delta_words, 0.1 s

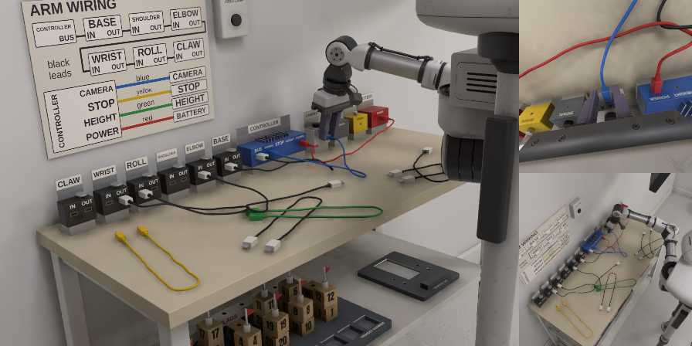R 155 407 1548, -15 97 20, -74 2 -67, 26. Base. Camera 460, -2 31 95, 100 6 0

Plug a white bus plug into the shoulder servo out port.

R right 2 up 13 near 4 tipaway 0 B500500500
